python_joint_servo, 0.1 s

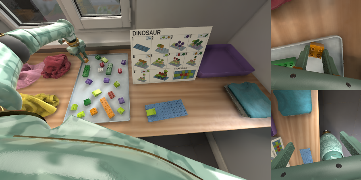R joints 164 77 -126 96 -136 149 -166, 417 -488 356, 0 0 -100, -85 -53 0, 110. L joints 87 57 -91 50 118 -87 -75, 563 549 30, 2 -1 -100, 100 -6 2, 31. Torso joints 232. Base. Camera 175 20 508, 46 15 -87, 31 -95 0
right.servo_j([2.867, 1.343, -2.195, 1.673, -2.378, 2.604, -2.891])
right.gripper.move(0.110)
left.servo_j([1.519, 0.988, -1.580, 0.868, 2.061, -1.516, -1.316])
left.gripper.move(0.031)
torso.move(0.232)
base.move(0.000, 0.000, 0.000)

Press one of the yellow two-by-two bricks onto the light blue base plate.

left.gripper.move(0.000)
